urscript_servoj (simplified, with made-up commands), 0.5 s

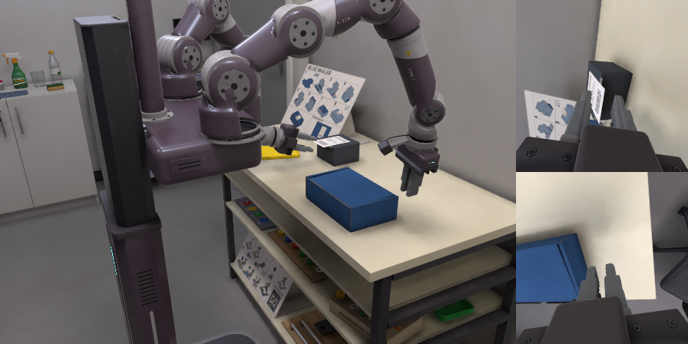R joints 13 57 2 96 27 27 -35, 497 -242 141, 5 20 -98, -4 -98 -21, 12. L joints 21 46 81 51 -24 -70 -91, 517 267 99, 95 -6 -32, -32 5 -95, 30. Torso joints 791. Base. Camera -246 -1017 635, 37 84 -39, 91 -41 -4
right: servoj([0.2290, 1.0011, 0.0337, 1.6677, 0.4777, 0.4768, -0.6118])
right: rq_move(222)
left: servoj([0.3595, 0.8002, 1.4219, 0.8949, -0.4242, -1.2229, -1.5857])
left: rq_move(175)
set_torso([0.791])
set_base([0.000, 0.000, 0.0000])

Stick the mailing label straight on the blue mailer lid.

left: servoj([0.5814, 1.2104, 1.2158, 0.5902, -0.8083, -1.3857, -1.4576])
set_base([0.000, 0.000, -0.0001])
